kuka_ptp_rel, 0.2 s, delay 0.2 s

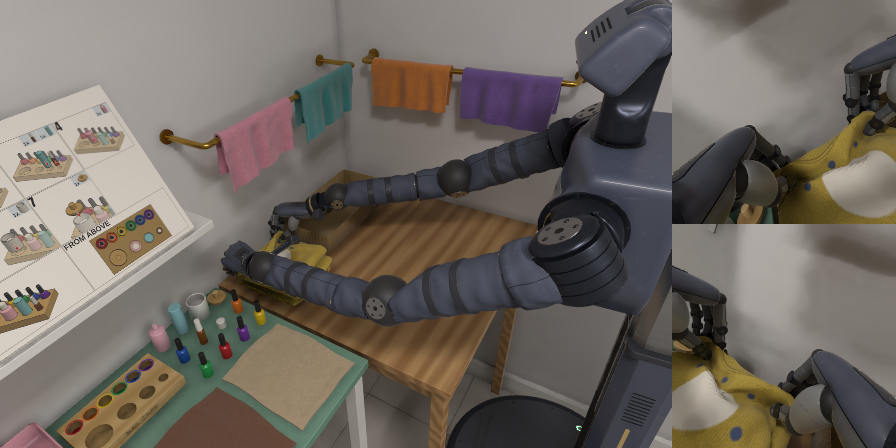R joints 58 0 -46 32 31 -19 20, 807 -12 72, 39 29 -87, 89 15 44, 3, tips 17 34 125, 21 53 126, 3 50 127, -12 47 122, -28 49 109. L joints 55 5 -21 32 58 -27 -30, 815 123 68, 37 -32 -88, -88 20 -44, 0, tips 17 -41 124, 22 -56 127, 1 -53 126, -13 -48 122, -28 -49 109. Torso joints 707. Base. Camera 95 819 858, 43 -70 -58, -88 -47 -8

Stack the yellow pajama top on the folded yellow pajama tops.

R: PTP_REL {A1 0.04, A2 -0.05, A3 0.16, A4 -0.11, A5 -0.53, A6 0.26, A7 0.29}
R: GRIP(0.0)
L: PTP_REL {A1 -0.30, A2 -0.01, A3 0.22, A4 0.22, A5 0.65, A6 0.54, A7 -1.23}
